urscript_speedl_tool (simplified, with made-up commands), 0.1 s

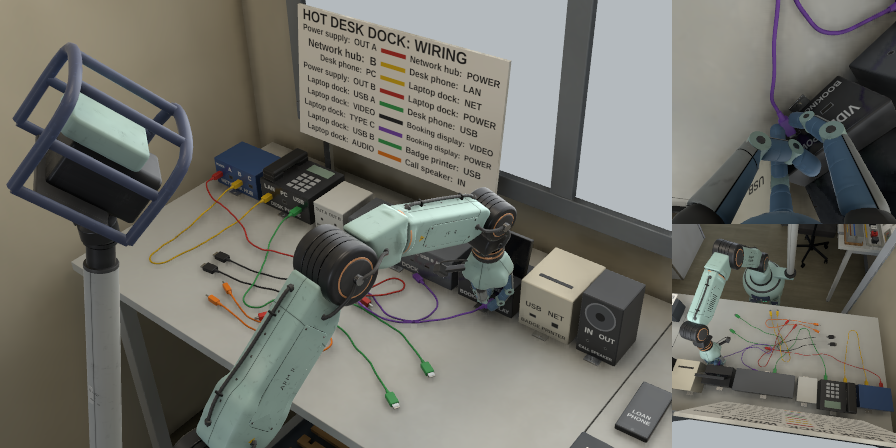R 223 1137 1301, 5 98 18, 46 -19 87, 19, tips 0 28 102, 11 8 148, -9 -4 144. Base. Camera 1179, -4 58 81, 100 7 0

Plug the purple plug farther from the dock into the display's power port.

speedl(in_tool([0.000, 0.000, 0.000, -0.03, -0.02, 0.11]), a=5)
rq_move(225)
set_thumb([0.000, 0.000, 0.000])
set_index([0.000, 0.000, 0.000])
set_middle([0.000, 0.000, 0.000])
set_base([0.000, 0.000, 0.00])
